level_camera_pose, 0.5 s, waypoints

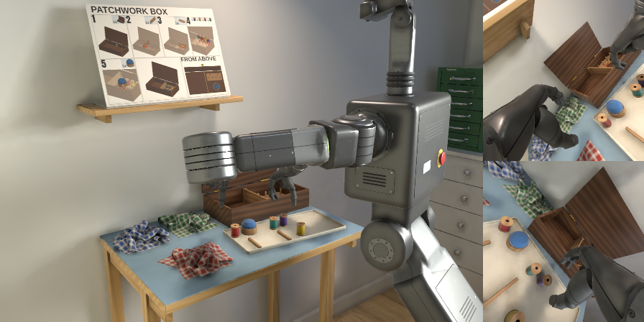R 134 503 1377, 10 99 10, -72 1 69, 66, tips 15 3 125, 24 85 126, 6 83 125, -10 40 66, -21 39 60. L -75 432 1242, -6 94 33, 18 34 -92, 73, tips 15 -2 125, 24 -90 126, 6 -91 125, -10 -40 66, -21 -39 60. Base. Camera 604, 0 26 97, 100 2 0
R534626594510599510428501569066t500500500i500500500m500500500r500500500l500500500 L481608561494594533518534408073t500500500i500500500m500500500r500500500l500500500 B500500500

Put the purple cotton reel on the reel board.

R534631594509599510428500569051t500508500i500489500m500493500
